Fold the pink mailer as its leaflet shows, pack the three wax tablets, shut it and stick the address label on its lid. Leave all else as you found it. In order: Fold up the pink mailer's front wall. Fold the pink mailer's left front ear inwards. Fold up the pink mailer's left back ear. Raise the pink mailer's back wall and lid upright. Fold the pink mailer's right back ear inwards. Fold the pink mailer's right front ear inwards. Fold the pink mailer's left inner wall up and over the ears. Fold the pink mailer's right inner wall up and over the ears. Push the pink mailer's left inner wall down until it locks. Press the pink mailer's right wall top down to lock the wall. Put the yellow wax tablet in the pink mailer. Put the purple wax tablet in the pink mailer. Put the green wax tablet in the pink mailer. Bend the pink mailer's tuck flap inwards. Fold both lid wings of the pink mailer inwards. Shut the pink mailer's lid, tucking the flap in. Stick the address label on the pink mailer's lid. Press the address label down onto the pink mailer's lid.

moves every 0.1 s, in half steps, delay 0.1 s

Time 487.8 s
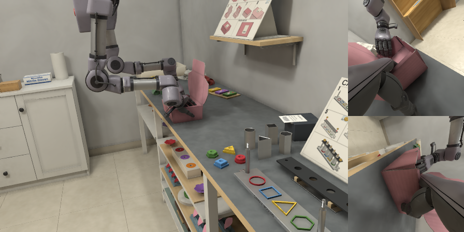C519 R512620595565572523476492597018t515541623i523575625m505572625r487570622l467571609e414558553 L492625653511599500483502599096t515512623i525400626m505394625r484393622l461399604e413559651

Li499506501
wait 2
Lm500501500
Rt506523489i499487497m500489496r500498499l500499500
R499496501
hold
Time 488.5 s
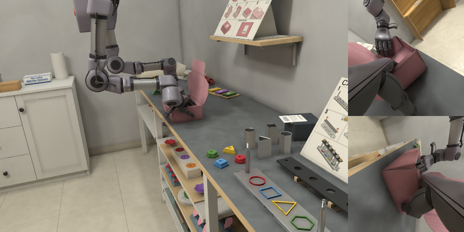C519 R512620595565572523476492597018t515541623i523575625m505572625r487570622l467571609e414558553 L492625653510599500483502599096t515512623i525400626m505393625r484393622l461399604e414559651

Rm500490497r500497499
hold
Li499508502
R499502501503500500500t503519493i500491499m500492498l500501500
R496508504504500501500t502515494i500493499m500493498r500498500
